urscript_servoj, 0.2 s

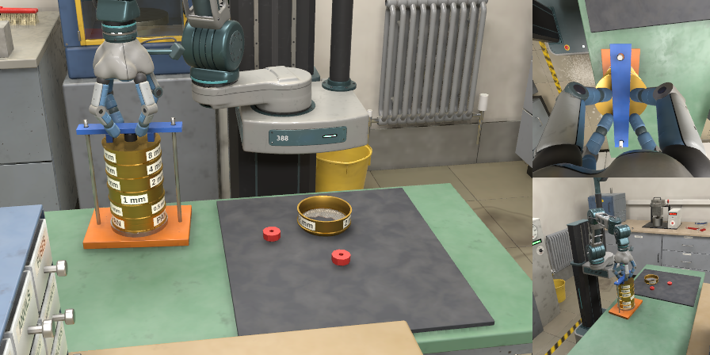R joints 78 -50 9 98 0 73 21, 410 -334 231, 0 0 -100, 66 -75 0, 47, tips 0 -33 156, 33 0 157, 0 33 157, -33 0 157. Torso joints 575. Base. Camera 1612 -211 707, -89 10 -45, 11 99 0
servoj([1.3698, -0.8730, 0.1512, 1.7118, -0.0061, 1.2765, 0.3589])
rq_move(180)
set_thumb([0.000, -0.033, 0.156])
set_index([0.033, 0.000, 0.157])
set_middle([0.000, 0.033, 0.157])
set_ring([-0.033, 0.000, 0.157])
set_torso([0.575])
set_base([0.000, 0.000, 0.0000])

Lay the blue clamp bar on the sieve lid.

servoj([1.3439, -0.8494, 0.1252, 1.6492, -0.0106, 1.3645, 0.3661])
rq_move(159)
set_thumb([0.000, -0.039, 0.157])
set_index([0.039, 0.000, 0.157])
set_middle([0.000, 0.040, 0.157])
set_ring([-0.039, 0.000, 0.157])
set_base([0.000, 0.000, -0.0005])
